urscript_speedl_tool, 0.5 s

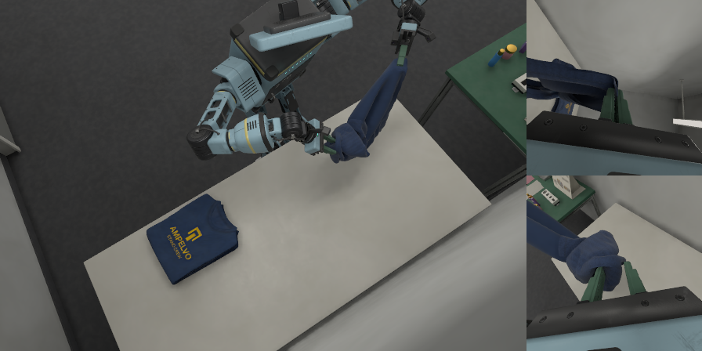R 182 1184 560, 71 70 -3, -5 1 -100, 35. L 408 1034 791, -28 10 -95, -12 -99 -6, 3. Base. Camera 1623, -5 93 36, 100 5 0

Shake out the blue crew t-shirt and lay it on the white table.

speedl(in_tool([-0.016, 0.004, -0.027, 0.02, 0.02, -0.03]), a=5) # right
rq_move(70) # right
speedl(in_tool([0.007, 0.088, 0.014, 0.02, -0.01, 0.59]), a=5) # left
rq_move(246) # left
set_base([0.000, 0.000, 0.000])
